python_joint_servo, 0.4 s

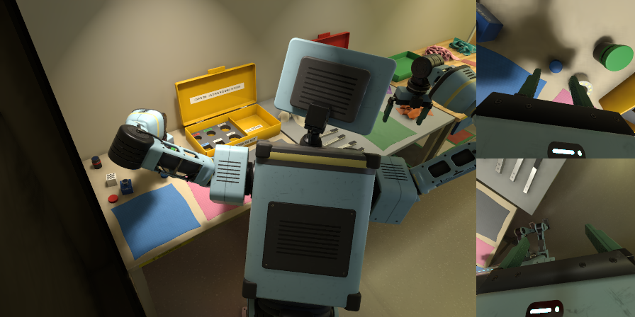R joints 37 130 32 108 139 -102 35, 359 -345 1111, 0 0 -100, 0 -100 0, 110. L joints 71 135 -52 126 117 -65 58, 257 541 869, 0 0 -100, 87 -50 0, 56. Torso joints 271. Base. Camera -641 172 1742, 74 5 -67, 10 -99 4
right.servo_j([0.647, 2.262, 0.557, 1.886, 2.428, -1.784, 0.609])
right.gripper.move(0.110)
left.servo_j([1.235, 2.358, -0.916, 2.204, 2.037, -1.130, 1.005])
left.gripper.move(0.056)
torso.move(0.271)
base.move(0.000, 0.000, 0.000)

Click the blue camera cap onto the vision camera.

left.servo_j([1.234, 2.354, -0.922, 2.206, 2.030, -1.123, 1.009])
left.gripper.move(0.051)
